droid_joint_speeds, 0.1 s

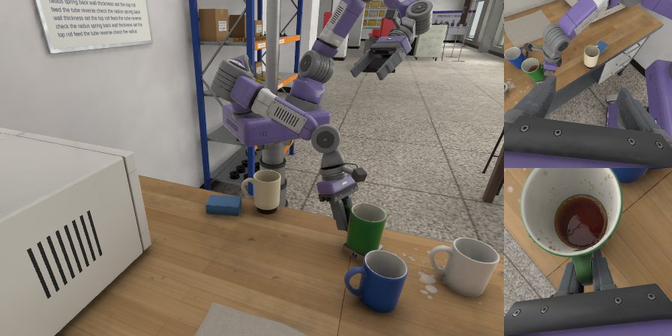R joints 25 74 45 77 88 -46 38, 640 -110 56, 40 10 -91, 25 -97 0, 18. L joints 0 11 -4 107 36 64 68, 422 87 385, 7 -77 -63, -100 -2 -8, 94. Torso joints 327. Camera 1128 -570 522, -83 34 -44, 38 92 0

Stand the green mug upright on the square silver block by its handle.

[0.02, 0.02, -0.01, -0.02, -0.01, 0.03, -0.02, 0.49, -0.01, 0.01, 0.00, 0.00, 0.00, -0.01, 0.01, 0.00, 0.000]
